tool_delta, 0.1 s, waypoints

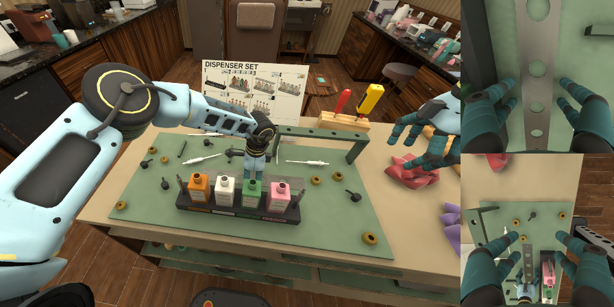R 394 288 261, 0 100 0, -12 0 -99, 55, tips 19 -36 131, 19 35 131, -19 35 131, -19 -35 131. L 74 517 354, 0 100 0, 12 0 99, 67, tips 19 42 131, 19 -41 131, -19 -41 131, -19 41 131. Base. Camera 545, 0 74 67, 100 0 0

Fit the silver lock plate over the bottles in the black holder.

R500500500500498500501t500500500i500500500m500500500r500500500 L500500501500501500499t500500500i500500500m500500500r500500500 B501501500
